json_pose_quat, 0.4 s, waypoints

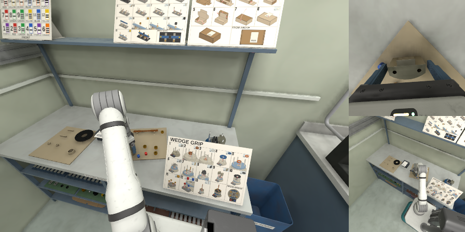R 384 -486 52, 0 1 -100, 89 -45 -1, 102. Base. Head -77 36. Camera -57 65 780, 18 -79 -58, -98 -22 0
{"arm": {"position": [0.384, -0.486, 0.052], "rotation": [0.004, -0.852, -0.523, 0.000], "gripper": 0.102}, "base": [0.000, 0.000, 0.000], "head": [-1.350, 0.625]}

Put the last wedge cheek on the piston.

{"arm": {"gripper": 0.074}}
